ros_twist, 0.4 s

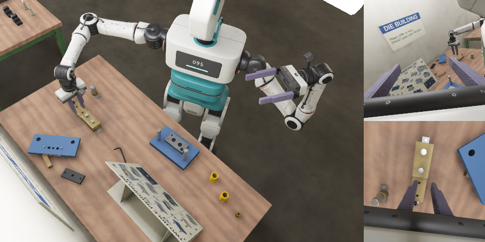R 385 -514 95, 0 1 -100, 91 -41 0, 35. L 282 251 491, 51 -85 -15, -85 -47 -22, 128. Base. Camera 1012 154 1283, -53 -12 -84, -32 94 7

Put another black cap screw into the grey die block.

right_twist: {linear: {x: -0.115, y: -0.162, z: 0.001}, angular: {x: 0.00, y: 0.01, z: 0.60}}
right_gripper: {position: 0.035}
left_twist: {linear: {x: 0.000, y: 0.000, z: 0.000}, angular: {x: 0.00, y: 0.00, z: 0.00}}
left_gripper: {position: 0.128}
cmd_vel: {linear: {x: 0.000, y: 0.000}, angular: {z: 0.000}}
